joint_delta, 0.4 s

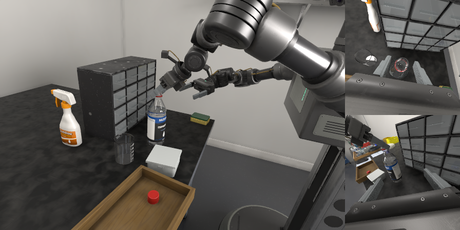R joints 57 38 -64 120 -22 -30 -104, 575 -32 188, 61 75 -25, 78 -63 0, 110. L joints 117 27 -112 109 -61 -21 -18, 646 164 231, 67 -9 -73, -13 -99 0, 60. Torso joints 670. Camera 355 843 483, 28 -86 -42, -93 -35 8

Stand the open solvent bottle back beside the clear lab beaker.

L499503500500504501492466
